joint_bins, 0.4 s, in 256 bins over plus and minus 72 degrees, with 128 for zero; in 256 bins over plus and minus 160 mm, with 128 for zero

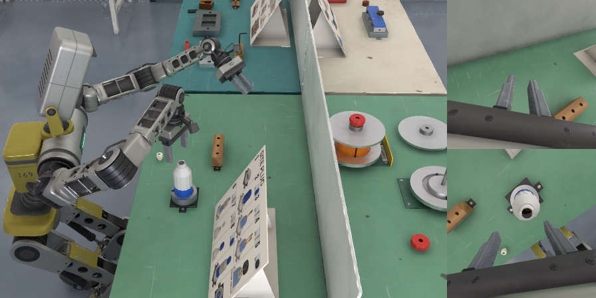R joints 129 29 -102 92 -56 97 97, 412 -105 183, 0 0 -100, -58 -82 0, 75. L joints 84 32 -42 55 -95 73 -31, 680 212 181, 57 -59 -57, -72 -70 0, 23. Torso joints 242. Base. Camera 442 -1343 1214, 7 76 -64, 99 -11 -2

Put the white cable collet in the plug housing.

120 116 141 142 117 119 86 113 128 128 128 128 128 128 128 53 128 128 128 128
